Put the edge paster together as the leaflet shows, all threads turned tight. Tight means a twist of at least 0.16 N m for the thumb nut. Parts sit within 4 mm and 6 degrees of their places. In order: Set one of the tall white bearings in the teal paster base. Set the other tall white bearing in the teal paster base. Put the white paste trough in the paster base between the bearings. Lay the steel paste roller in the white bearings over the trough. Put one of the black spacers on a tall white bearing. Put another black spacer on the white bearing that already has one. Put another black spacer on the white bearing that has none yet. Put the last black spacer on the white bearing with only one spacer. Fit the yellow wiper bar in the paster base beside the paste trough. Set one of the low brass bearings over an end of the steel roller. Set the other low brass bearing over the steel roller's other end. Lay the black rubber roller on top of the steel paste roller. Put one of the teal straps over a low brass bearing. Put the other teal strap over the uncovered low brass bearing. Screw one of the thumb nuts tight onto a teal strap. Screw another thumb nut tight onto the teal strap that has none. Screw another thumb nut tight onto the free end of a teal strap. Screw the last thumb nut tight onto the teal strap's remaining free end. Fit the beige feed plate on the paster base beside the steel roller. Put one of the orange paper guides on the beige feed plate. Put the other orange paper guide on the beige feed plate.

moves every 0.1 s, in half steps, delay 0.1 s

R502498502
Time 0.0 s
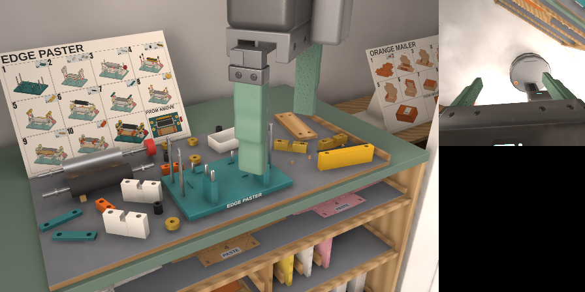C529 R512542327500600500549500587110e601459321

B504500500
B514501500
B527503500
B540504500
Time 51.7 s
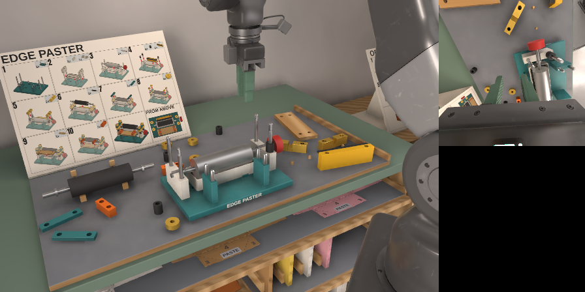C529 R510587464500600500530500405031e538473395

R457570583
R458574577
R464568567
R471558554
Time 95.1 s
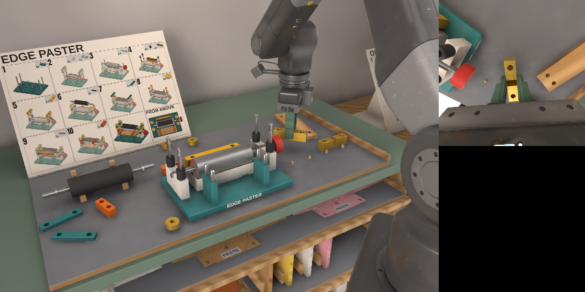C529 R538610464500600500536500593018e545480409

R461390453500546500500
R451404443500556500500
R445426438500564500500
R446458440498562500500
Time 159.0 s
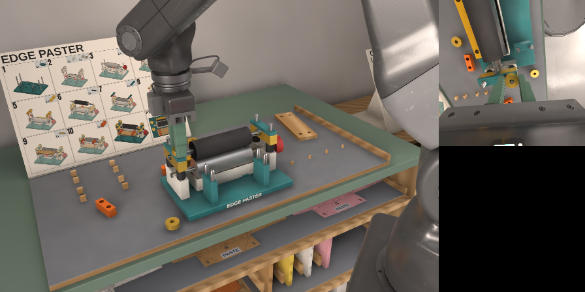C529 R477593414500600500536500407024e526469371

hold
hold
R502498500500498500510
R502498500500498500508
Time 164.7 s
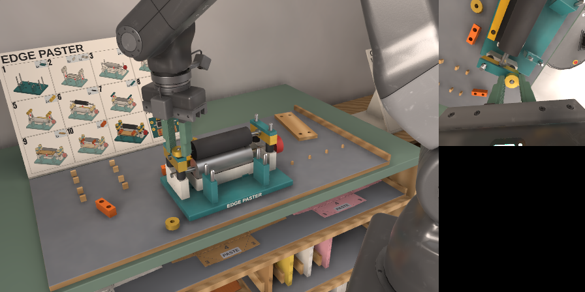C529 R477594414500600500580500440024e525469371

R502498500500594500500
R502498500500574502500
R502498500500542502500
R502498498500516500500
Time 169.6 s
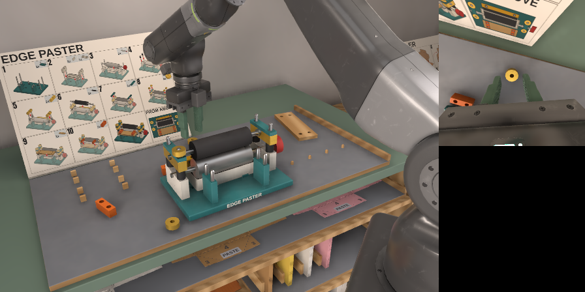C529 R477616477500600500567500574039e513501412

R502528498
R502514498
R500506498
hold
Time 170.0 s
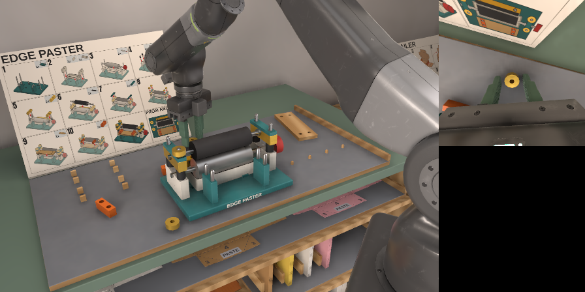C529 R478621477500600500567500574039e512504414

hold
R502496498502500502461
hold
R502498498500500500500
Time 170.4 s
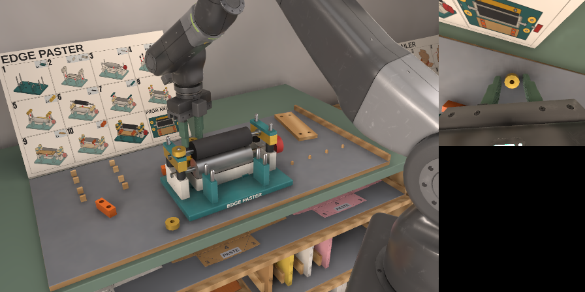C529 R477622477500600500567500574039e512504414

hold
hold
hold
hold
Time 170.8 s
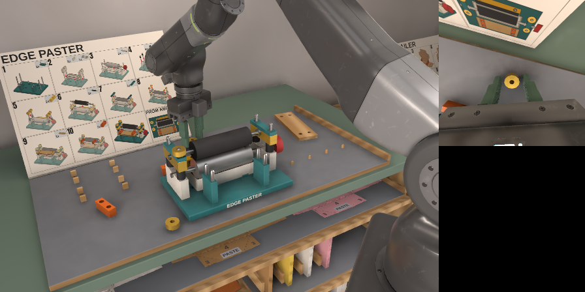C529 R477622477500600500567500574039e512504414

hold
hold
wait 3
R502482498
R503466495500498500500
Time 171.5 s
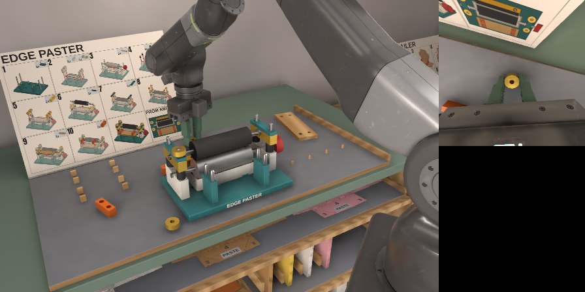C529 R477622477500600500567500574025e512504414

R513444487500480500500
R527428476500460500500
R546420459500436500500
R560424448500416500500
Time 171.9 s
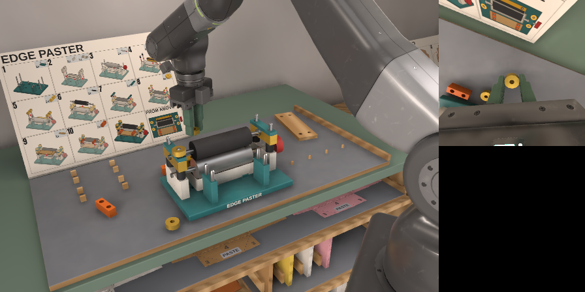C529 R480611474500600500555500583025e516496410

R567430442500408500500
R567434440500404498500
R567440440500402498500
R567444440500402500500
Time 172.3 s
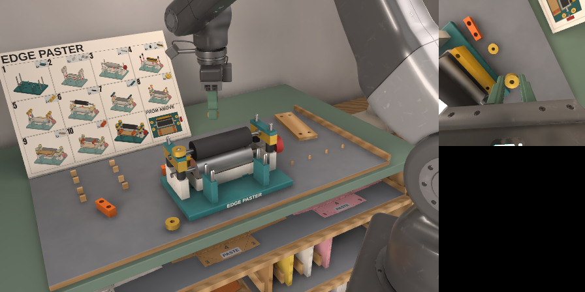C529 R492598465499600500502500600025e528480398

R569450442500404500500
R569454442500404498500
R567460442500404498500
R563466443500406500500
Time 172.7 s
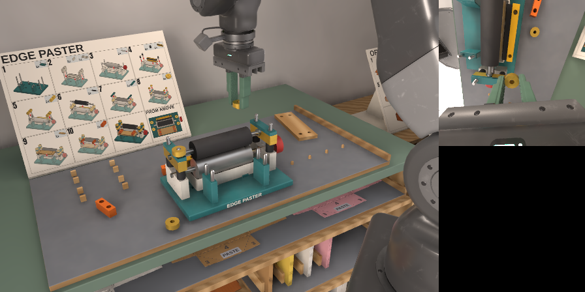C529 R509585451500600500429500570025e540468386

R557474451500418500500
R546482459500432500500
R531494473500454500500
R519504484500474498500
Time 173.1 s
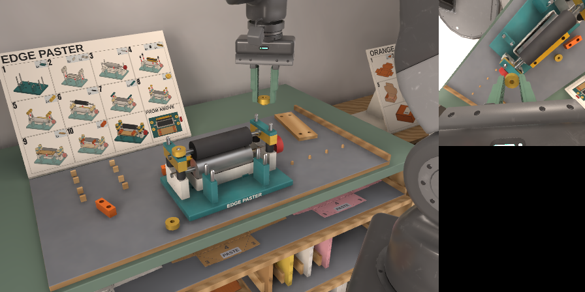C529 R521580440500600500401500516025e550462375

R508504492500488498500
hold
hold
R500500498
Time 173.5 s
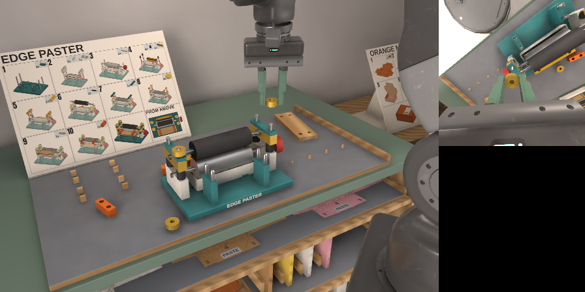C529 R523580438500600500400500504025e551462374

R500502498
R500516498
R502532500
R502536500
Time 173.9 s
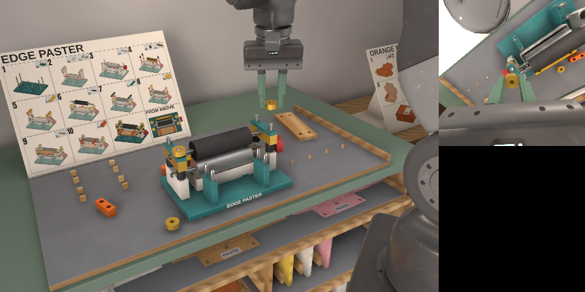C529 R523583438500600500400500504025e551462375

R502530498
R500520498
R500514498
R502514498
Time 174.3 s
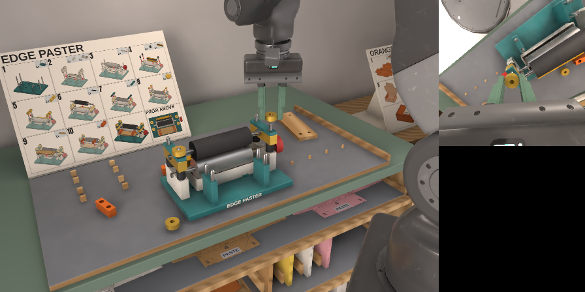C529 R523589439500600500400500504025e548464379

R502514498
R500514498
R500512498
R500508498
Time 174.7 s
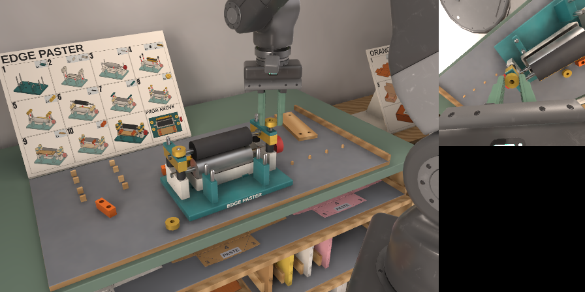C529 R523592438500600500400500504025e546465380

R502504498500508500500
R502502498500548500500
R502502498500592500500
R502500500500614500500
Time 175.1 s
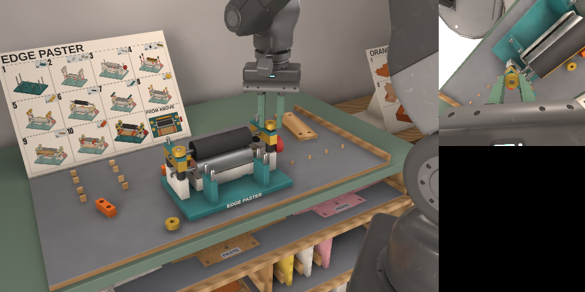C529 R523593438500600500404500528024e546465381

R502500500500620500500
R502500498500620500500
R502500498500620500500
R502500498500618500500
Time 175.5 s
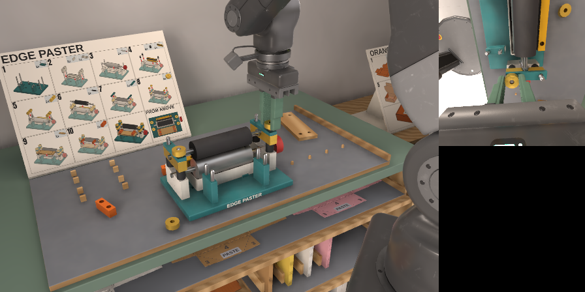C529 R523593438500600500460500592024e546465381

R502500498500618500500
R502500498500618500500
R502500498500620500500
R502500498500620500500
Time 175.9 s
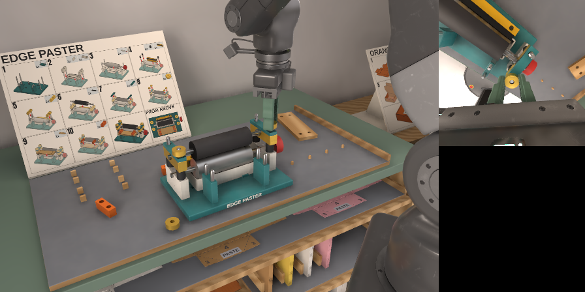C529 R523593439500600500535500594024e546465381

R502500498500618500500
R502500498500618500500
R502500498500620500500
R501500496500620500500
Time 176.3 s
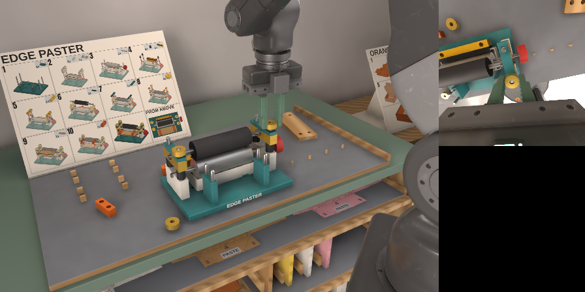C529 R523593439500600500595500533024e546465381

R501500496500618500500
R501500496500618500500
R501500496500618500500
R500500498500620500500
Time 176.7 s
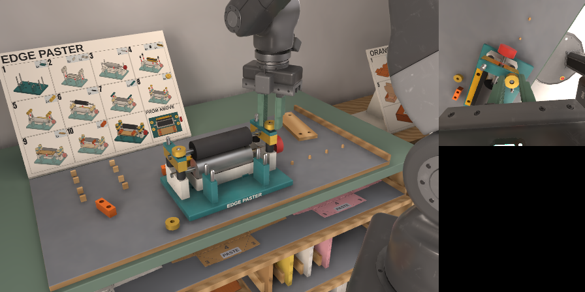C529 R523593439500600500579500439024e546465381

R500500498500620500500
R500500498500618500500
R500500498500610500500
R500500498500570500500
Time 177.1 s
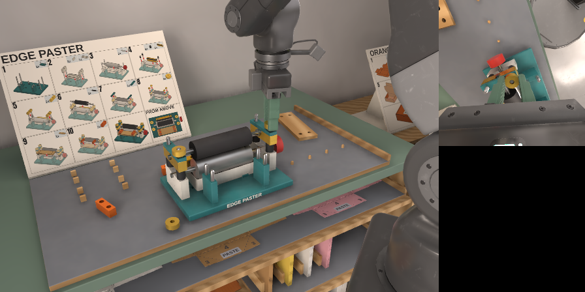C529 R523593439500600500514500401024e546465381

R500500498500526500500
hold
hold
R500500498500500500510
R500500498500500500508
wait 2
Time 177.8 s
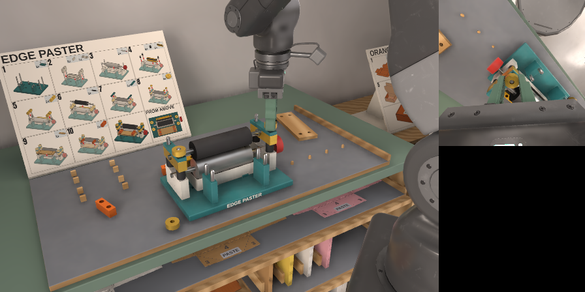C529 R523593439500600500482500402024e546465381

hold
hold
R502498498500492500500
R502496498500452500500
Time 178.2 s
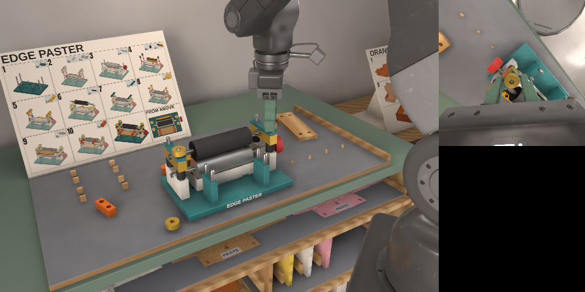C529 R523593438500600500482500402032e545465382

R502496498500410502500
R500498498500390502500
R500500498500386500500
R500500500502384500500
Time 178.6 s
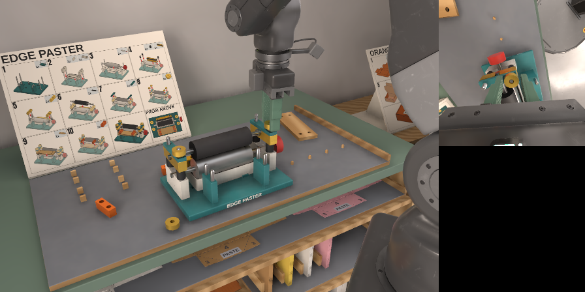C529 R523593438500600500537500407032e546465381

R502498500500384500500
R502498498500384500500
R500500498500384500500
R500500498500386500500
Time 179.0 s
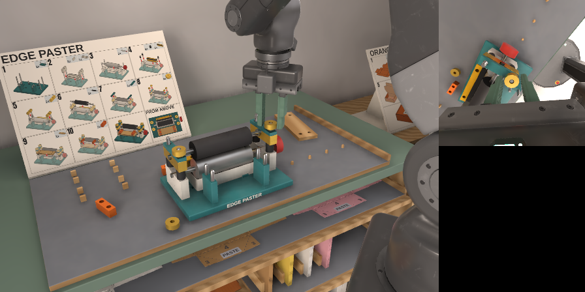C529 R523593439500600500594500467032e546465381

R502498498500386500500
R502498498500384500500
R502498498502384500500
R500500500502384500500
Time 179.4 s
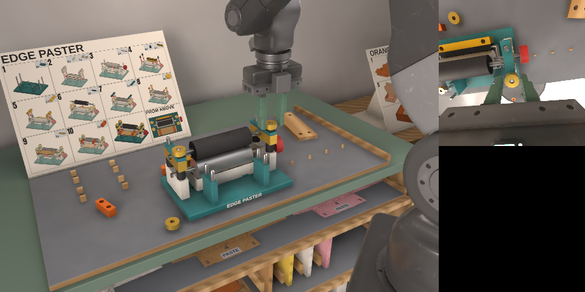C529 R523593438500600500587500550032e546465381

R500500498500386500500
R500500498500386500500
R502498498500384500500
R502498498500384500500
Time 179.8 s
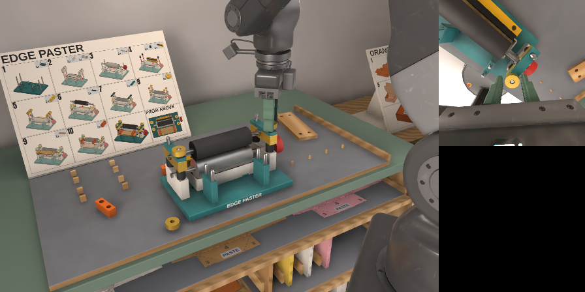C529 R523593438500600500520500598032e546465381

R502498500500384500500
R502500500502386500500
R500500498502386500500
R499498496500384500500
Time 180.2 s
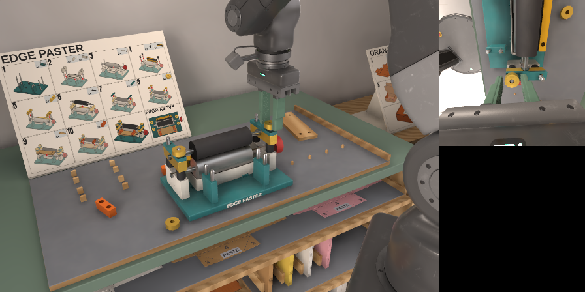C529 R523593439500600500439500579032e546465381

R500498498500392500486
R502498500500432500500
hold
hold
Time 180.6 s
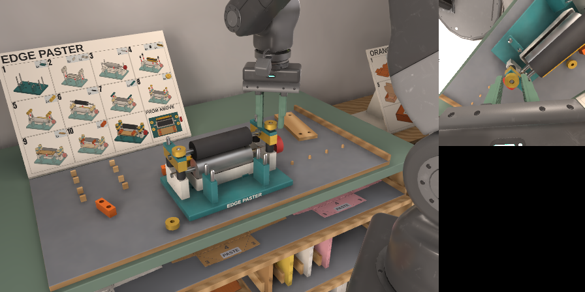C529 R523593438500600500402500522032e546465381

R502500498500500500500
hold
R502500498500508500500
R502500498500548500500
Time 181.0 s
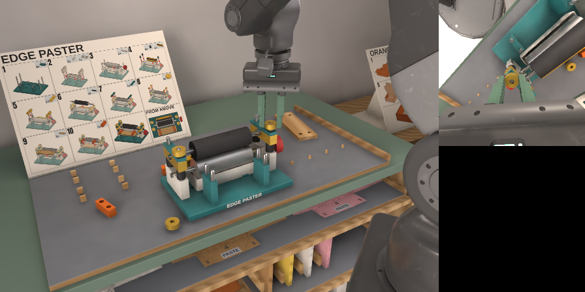C529 R523593439500600500402500518024e546465381

R502500498500592500500
R502500498500612500500
R502500498500616500500
R502500498500618500500
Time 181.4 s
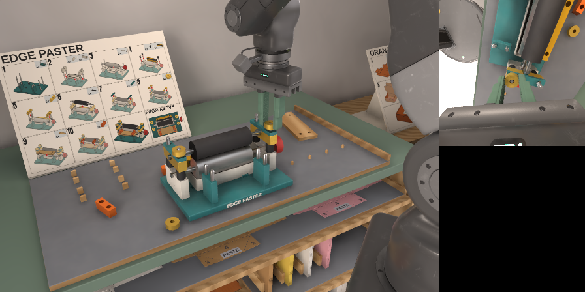C529 R523593439500600500434500575024e546465381

R502500498500618500500
R502500498500616500500
R502500498500616500500
R502500498500618500500
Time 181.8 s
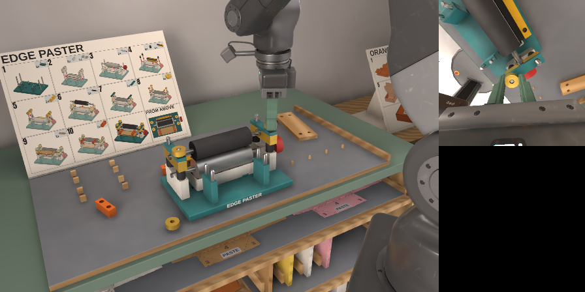C529 R523593439500600500503500600024e546465381

R502500498500618500500
R502500498500618500500
R502500498500616500500
R502500498500616500500
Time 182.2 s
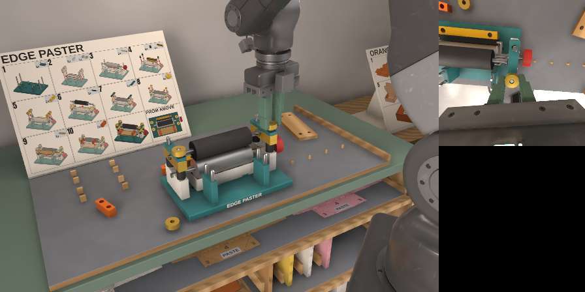C529 R523593439500600500585500553024e546465381

R502500498500618500500
R502500498500618500500
R502500498500616500500
R502500498500616500500
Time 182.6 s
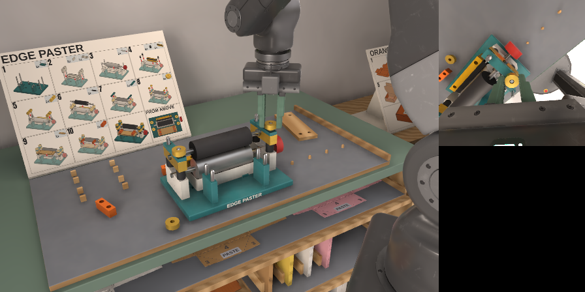C529 R523593439500600500595500469024e546465381

R502500498500618500500
R502500498500618500500
R502500498500618500500
R502500498500616500500
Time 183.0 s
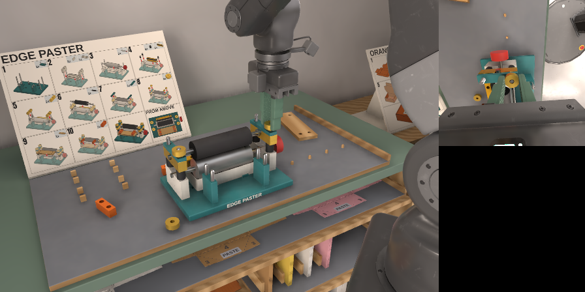C529 R523593439500600500548500412024e546465381

R502500498500608500500
R502500498500570500500
hold
hold
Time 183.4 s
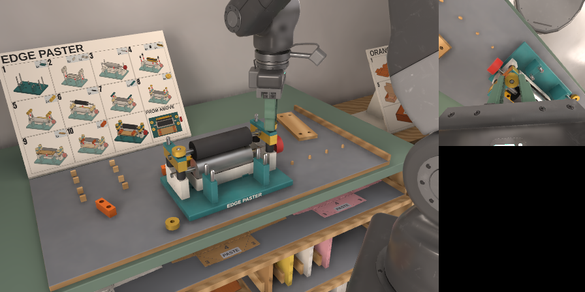C529 R523593439500600500477500403024e546465381

R502500498500500500500
R502500498500500500510
R502500498500500500508
hold
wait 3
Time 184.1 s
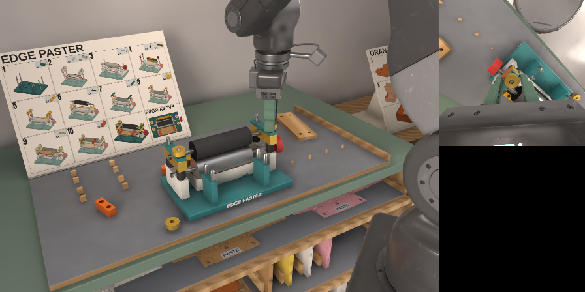C529 R523593438500600500476500403032e546465381

R500498498500492500500
R500498498500452500500
R500498498500410500500
R500498500500390500500
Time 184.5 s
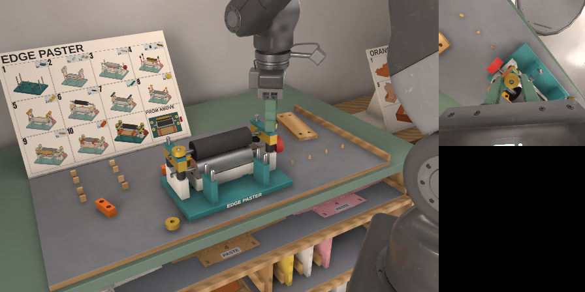C529 R523593438500600500490500400032e546465381

R500498500500386500500
R502500498500384500500
R502500498500384502500
R500498498500384502500
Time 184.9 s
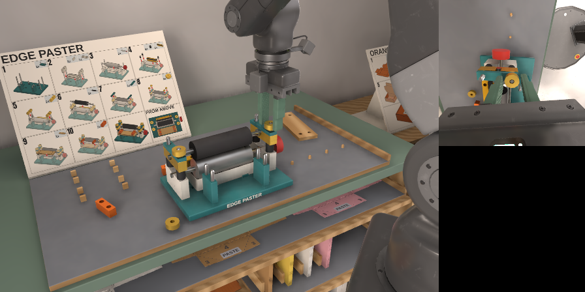C529 R523593438500600500567500426032e546465381

R500498498500386500500
R500500498502386500500
R502500498500384500500
R502498498500384500500
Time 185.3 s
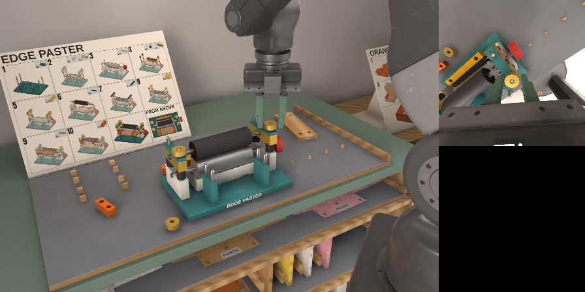C529 R523593438500600500600500502032e546465381

R500498500500384500500
R500500500502386500500
R502500498502386500500
R502498498500384500500
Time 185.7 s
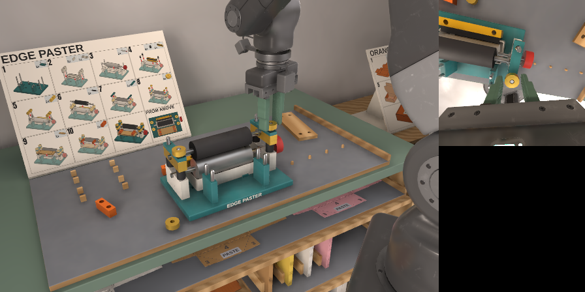C529 R523593439500600500564500577032e546465381

R500498498500384500500
R500500498500384500500
R502500498500384500500
R502498498500386500500
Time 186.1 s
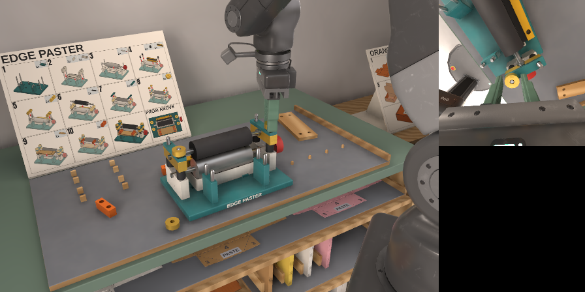C529 R523593438500600500483500599032e546465381

R502498498502386500500
R500498498502384500500
R500500498500392500486
R500500500500432500500
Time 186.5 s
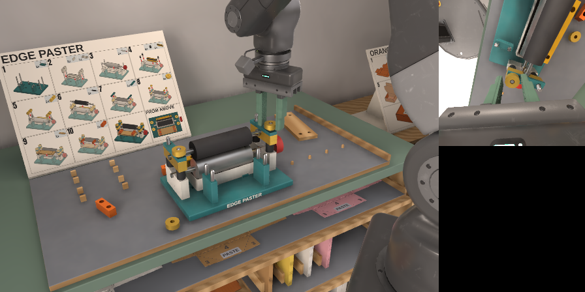C529 R523593438500600500421500561032e546465381

hold
R502498498
R502498498500508500500
R502498498500548500500
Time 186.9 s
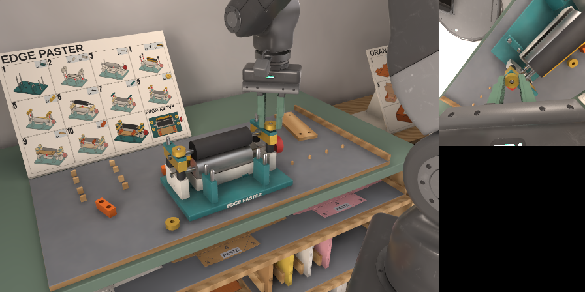C529 R523593438500600500403500524024e546465381

R502498498500592500500
R502498498500614500500
R502498498500616500500
R502498498500616500500
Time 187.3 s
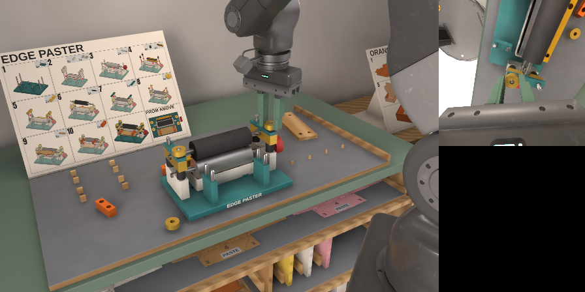C529 R523593438500600500424500564024e546465381

R502498498500618500500
R502498498500618500500
R502498498500616500500
R502498498500616500500
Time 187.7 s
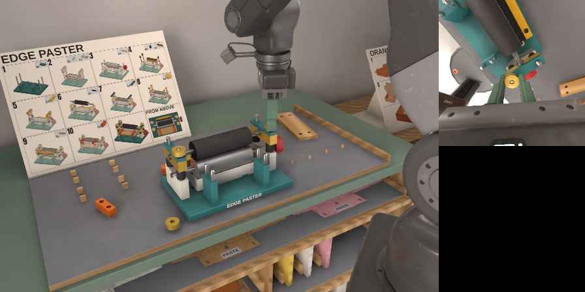C529 R523593439500600500511500599024e546465381

R502498498500618500500
R502498498500618500500
R502498498500616500500
R502498498500616500500
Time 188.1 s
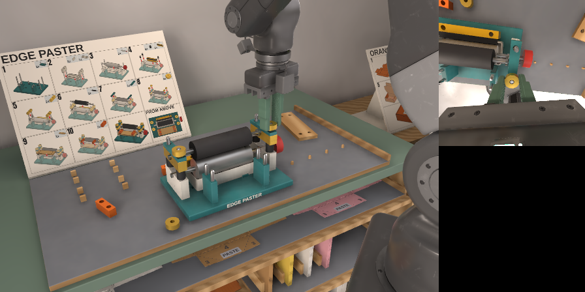C529 R523593439500600500583500556024e546465382

R502498498500618500500
R502498498500618500500
R502498498500618500500
R502498498500616500500
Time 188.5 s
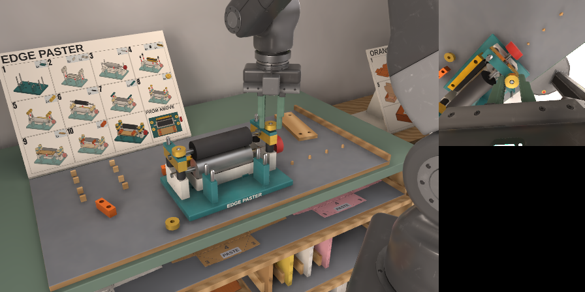C529 R523593439500600500596500473024e546465382

R502498498500616500500
R502498498500618500500
R500498498500618500500
R500498498500616500500
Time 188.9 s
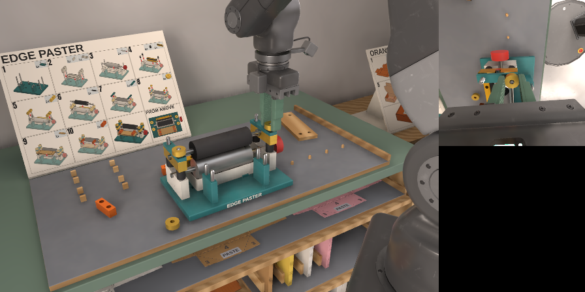C529 R523594439500600500541500409024e546465382

R500498498500608500500
R500498498500570500500
hold
R500498498500504500500
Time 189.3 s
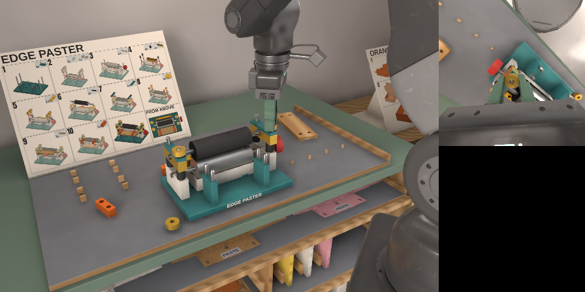C529 R523594439500600500474500404024e545465382

hold
R500498498500500500510
R500498498500500500508
hold
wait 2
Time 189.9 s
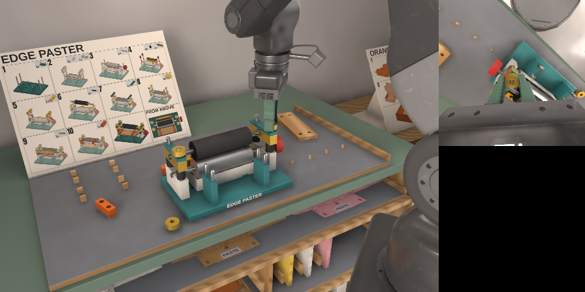C529 R523594439500600500469500405027e545465382

hold
R502500498500492500500
R502500498500452500500
R502498498500410500500
